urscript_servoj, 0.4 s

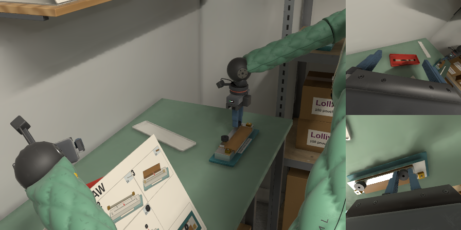R joints 10 70 -41 110 59 -70 -140, 540 -509 889, 0 0 -100, -10 -99 0, 27. L joints 6 46 -13 116 -100 43 -21, 719 269 1129, 58 -72 -38, -70 -68 22, 110. Torso joints 941. Base. Camera 116 865 1584, 41 -81 -42, -90 -44 -3
servoj([0.1698, 1.2167, -0.7196, 1.9112, 1.0226, -1.2201, -2.4367]) # right
rq_move(193) # right
servoj([0.1028, 0.7971, -0.2268, 2.0189, -1.7444, 0.7544, -0.3595]) # left
rq_move(0) # left
set_torso([0.941])
set_base([0.000, 0.000, 0.0000])

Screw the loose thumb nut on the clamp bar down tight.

servoj([0.1657, 1.2114, -0.7109, 1.9114, 1.0223, -1.2279, -2.3712]) # right
rq_move(205) # right
servoj([0.1028, 0.7972, -0.2264, 2.0176, -1.7423, 0.7545, -0.3613]) # left
set_base([0.000, 0.000, 0.0003])
